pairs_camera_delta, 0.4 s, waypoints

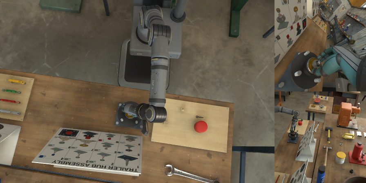R -31 97 1054, -1 23 97, -91 -41 9, 33, tips 12 16 104, 18 63 105, 4 62 105. Base. Camera 1172, 1 -23 -97

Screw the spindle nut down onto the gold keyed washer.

position x=-1 y=+1 z=+0 rotation rx=+0.3 ry=-7.3 rz=-30.6 grip=-1 thumb thumb_x=+0 thumb_y=+0 thumb_z=+0 index index_x=+0 index_y=+0 index_z=+0 middle middle_x=+0 middle_y=+0 middle_z=+0 | base forward=+0 left=+0 turn_left=+0.0
